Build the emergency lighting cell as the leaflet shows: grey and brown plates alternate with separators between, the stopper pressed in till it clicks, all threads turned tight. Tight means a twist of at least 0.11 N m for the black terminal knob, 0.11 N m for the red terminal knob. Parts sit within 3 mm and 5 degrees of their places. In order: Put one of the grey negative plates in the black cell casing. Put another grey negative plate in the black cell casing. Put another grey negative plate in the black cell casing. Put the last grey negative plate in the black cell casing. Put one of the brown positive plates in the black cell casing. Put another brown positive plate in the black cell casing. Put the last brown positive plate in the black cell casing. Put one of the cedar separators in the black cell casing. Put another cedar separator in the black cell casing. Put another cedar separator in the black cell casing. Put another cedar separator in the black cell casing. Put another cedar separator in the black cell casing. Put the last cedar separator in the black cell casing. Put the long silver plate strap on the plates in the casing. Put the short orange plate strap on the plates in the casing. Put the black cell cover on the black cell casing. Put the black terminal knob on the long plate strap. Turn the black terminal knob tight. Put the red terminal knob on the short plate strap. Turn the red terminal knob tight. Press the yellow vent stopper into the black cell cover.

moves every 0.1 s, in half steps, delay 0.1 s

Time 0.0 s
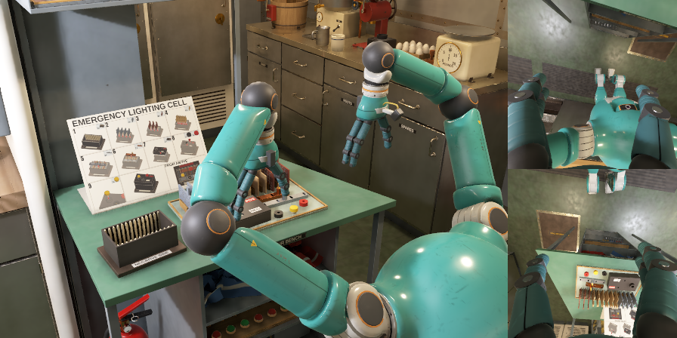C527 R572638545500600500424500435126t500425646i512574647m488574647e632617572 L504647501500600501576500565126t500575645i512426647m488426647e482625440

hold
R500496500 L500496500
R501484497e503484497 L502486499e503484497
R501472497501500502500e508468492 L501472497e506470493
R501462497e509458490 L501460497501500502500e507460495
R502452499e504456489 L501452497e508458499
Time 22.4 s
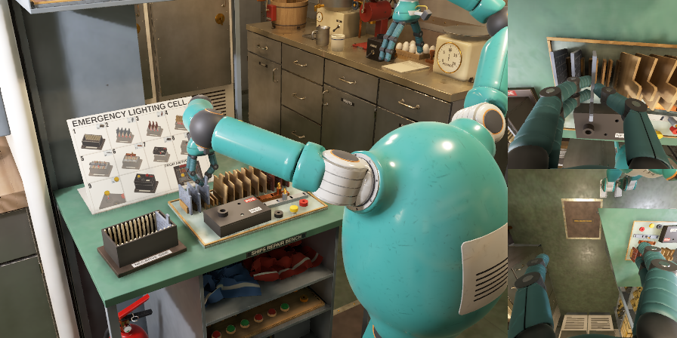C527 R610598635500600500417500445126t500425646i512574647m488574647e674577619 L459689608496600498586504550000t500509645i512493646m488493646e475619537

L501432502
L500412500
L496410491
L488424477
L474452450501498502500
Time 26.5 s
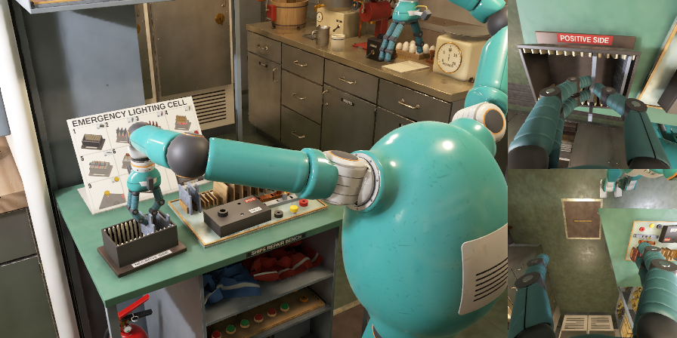C527 R610598635500600500417500445126t500425646i512574647m488574647e674576619 L428688550495600496580506559000t500509645i512493646m488493646e469614490

L500514500
hold
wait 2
Lt500490496i500508497m500508497
Lt500501500i500501500m500501500
Lt500502500i500499500m500499500
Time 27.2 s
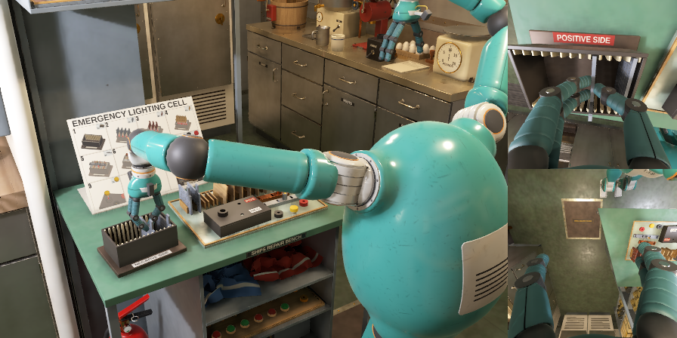C527 R610598635500600500417500445126t500425646i512574647m488574647e674576618 L428691550495600497580506559000t500509645i512492647m488492647e469616490

Lt500502500i500497500m500497500
Lt500503499i500496499m500496499
hold
Lt500502500i500497500m500497500
hold
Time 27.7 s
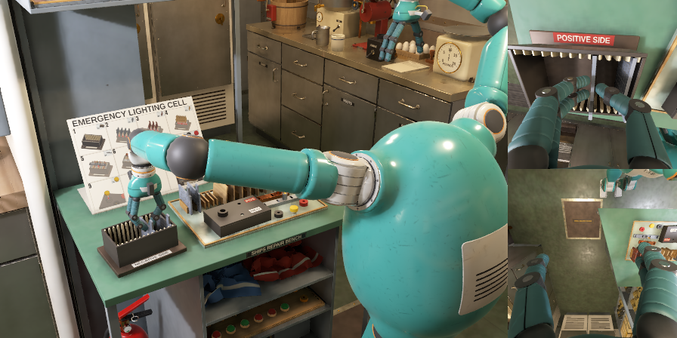C527 R610598635500600500417500445126t500425646i512574647m488574647e674576618 L428691550495600497580506559009t500514645i512488646m488488646e469616490

L500492500t500501501i500498501
L500476500m500499500
L503454507i500499500m500499500
L509436520
L521440543500502500500
L534462572500504500500
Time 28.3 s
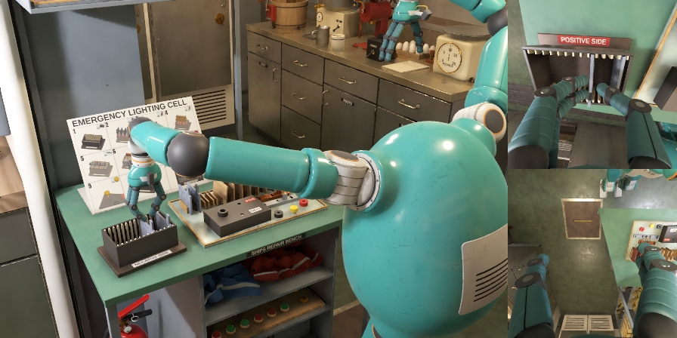C527 R610598635500600500417500445126t500425646i512574647m488574647e674576618 L428682551495600497580506559012t500515645i512486647m488486646e469614491

L541482593499506498500e497490571
L544494601499506498500e499492581
L547498602500506500500
L547500602502506499500
L546500600502506499500
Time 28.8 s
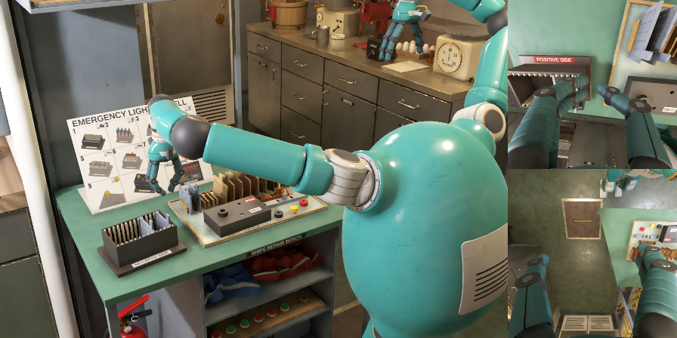C527 R610598635500600500417500445126t500425646i512574647m488574647e674577619 L439677575496600497583505555012t500515646i512486646m488486646e469612508

L546502600500506500500
L543502592500506500500
L536504576502506499500
L523512551
L512524527
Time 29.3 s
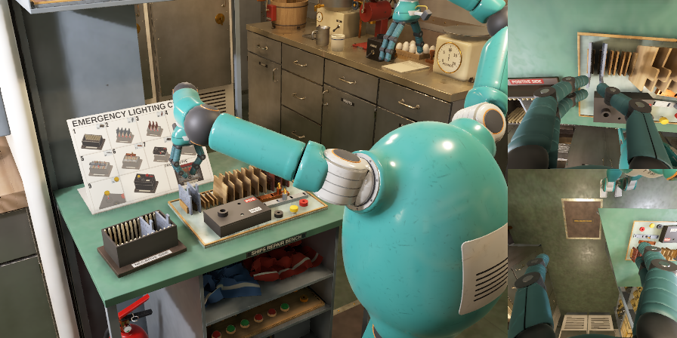C527 R610598635500600500417500445126t500425646i512574647m488574647e674576619 L451677601497600497586504550012t500515646i512486646m488486646e473614531

L505526511
L501518502
L500508500
L500504500
hold
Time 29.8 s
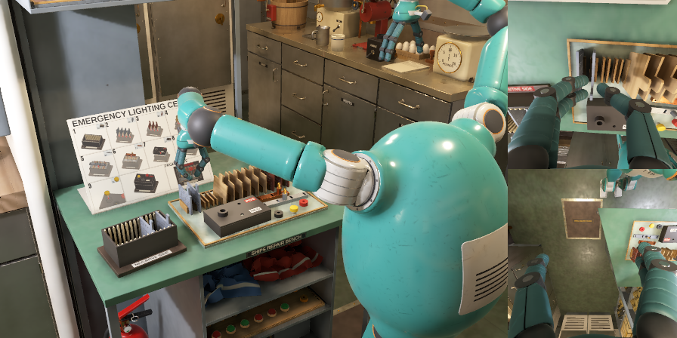C527 R610598635500600500417500444126t500425646i512574647m488574647e674576619 L453682604497600498586504550012t500515646i512486646m488486646e474617534

hold
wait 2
L502510499
L503522501
L503538501e500510504
L503548501
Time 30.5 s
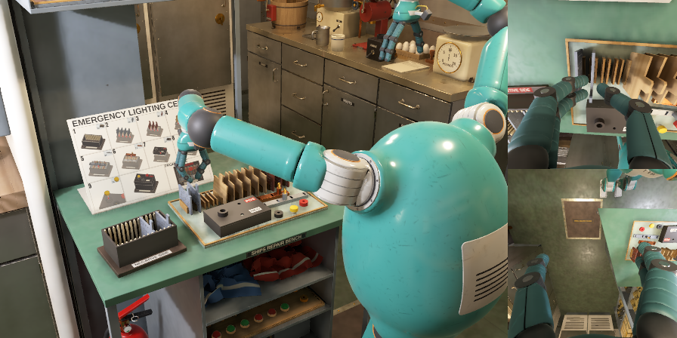C527 R610598635500600500417500445126t500425646i512574647m488574647e674576619 L453684604496600498586504550012t500515646i512486646m488486646e474618534

L502542499
L499528498t500496500i500504500m500504500
L500514500t500495500i500505500
L500508500t500495500m500505500
Lt500495500i500505500m500505500
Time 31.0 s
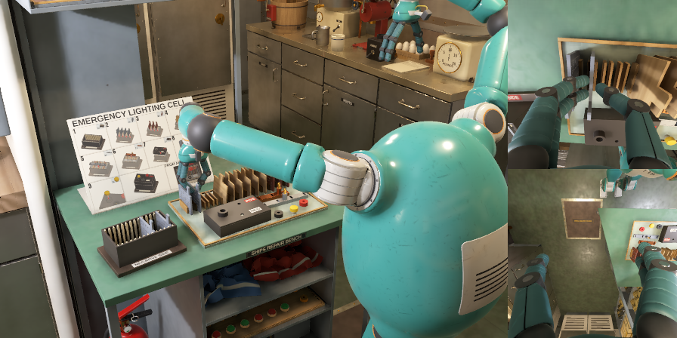C527 R610598635500600500417500445126t500425646i512574647m488574647e674576619 L453693604496600498586504550007t500512646i512489647m488488647e474621535

Lt500497500i500505500m500505500
Lt500496498i500503499m500503499
Lt500488494i500509496m500508496
Lt500481489i500514492m500514492
L500498500t500480488i500515492m500515492
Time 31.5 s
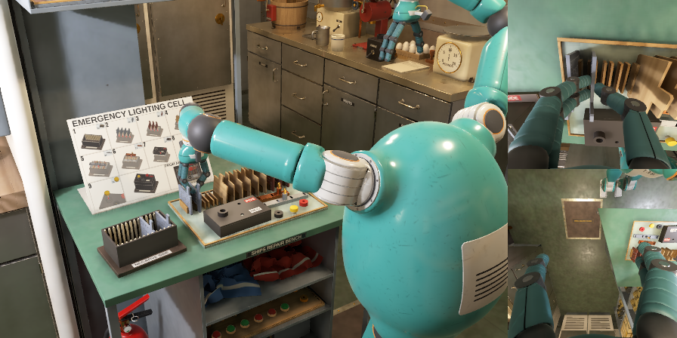C527 R610598635500600500417500445126t500425646i512574647m488574647e674576619 L453693604496600498586504550001t500509646i512491647m488491647e474621535

L500492500t500479489i500516492m500515493
L501484502
L501478502t500480490
L500476500m500516493
L500482500
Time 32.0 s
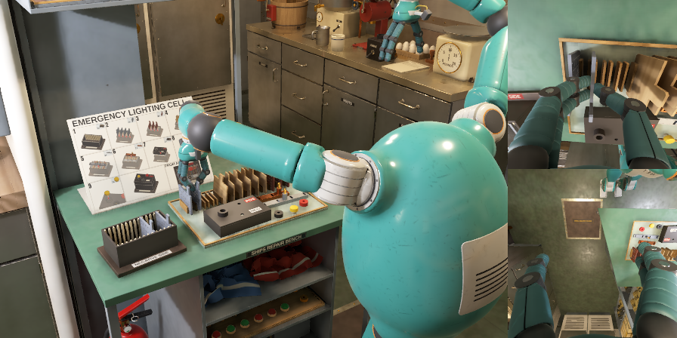C527 R610598635500600500417500444126t500425646i512574647m488574647e674576619 L453691605496600498586504550000t500508645i512492646m488492646e474620535

hold
hold
hold
L500482500
L500460500
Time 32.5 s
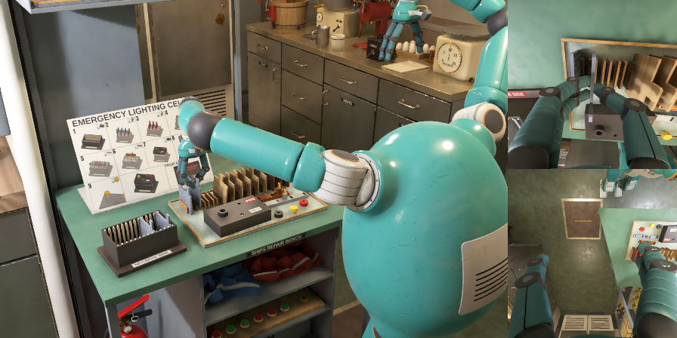C527 R610598635500600500417500445126t500425646i512574647m488574647e674576619 L453689604496600498586504550000t500508645i512492646m488492646e474619535

L500428500
L499408498
L493408490
L486426473501500502500
L469454446501498502500
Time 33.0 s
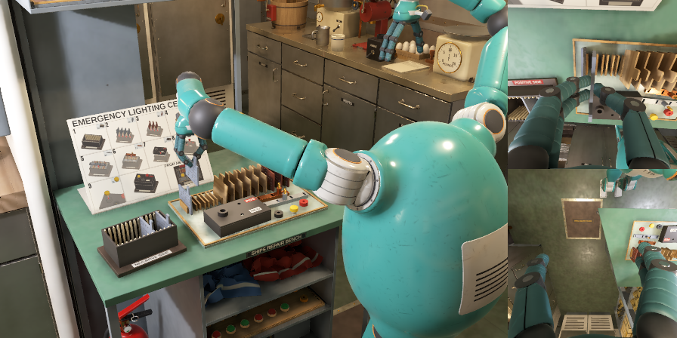C527 R610598635500600500417500445126t500425646i512574647m488574647e674576619 L452668603496600498586504550000t500508645i512492646m488492646e475612533

L455480419503496501500e481482423
L446494403503494503500
L447496401503494503500
L447500401503494501500
L446500402503496503500
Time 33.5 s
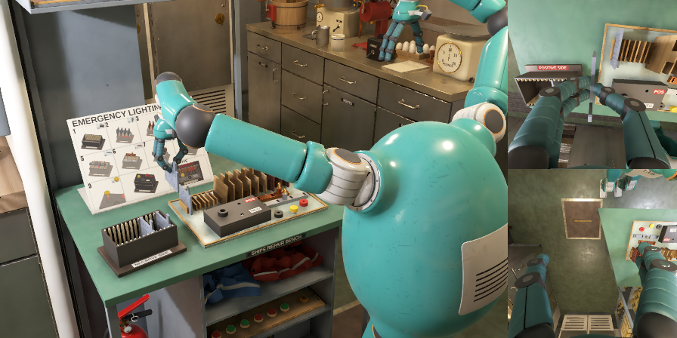C527 R610598634500600500417500444126t500425646i512574647m488574647e674576619 L440664580494600501584505554000t500508645i512492646m488492646e471608513

L446498402503496503500
L447498401503494503500
L447500401503494503500
L447500405503496503500
L457502423503496501500
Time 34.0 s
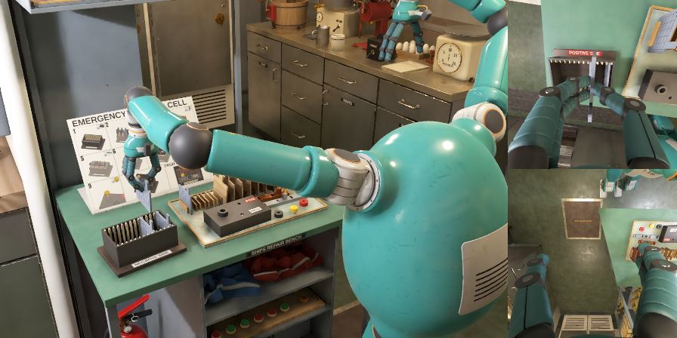C527 R610598635500600500417500445126t500425646i512574647m488574647e674576619 L425664553491600504581505558000t500508645i512492646m488492646e471609490

L469510444503496501500
L481524467501498502500
L493534484
L498526496
L499514498
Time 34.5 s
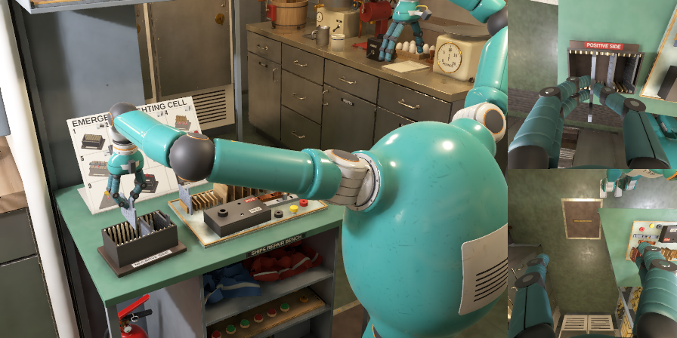C527 R610598635500600500417500445126t500425646i512574647m488574647e674576619 L419670542490599505580505560000t500508645i512492646m488492646e472611481

hold
hold
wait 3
L502506499503500501500
L502512499503498501500t500481490m500517492
L501516497
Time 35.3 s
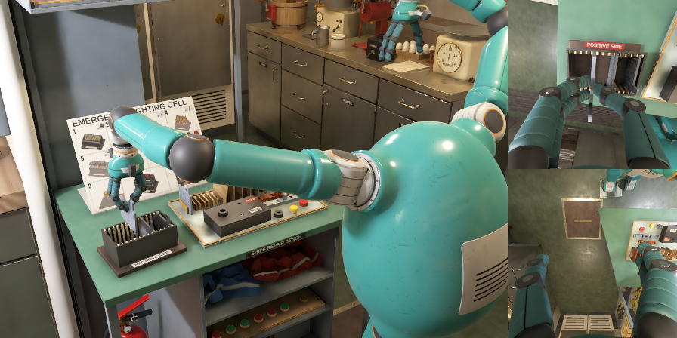C527 R610598635500600500417500445126t500425646i512574647m488574647e674576619 L419672542490599506580504560000t500508645i512492646m488492646e472612481

L499516498
L501516497502500499500
L504516498
L500520500497500497500e495498513
L498526505490500493500
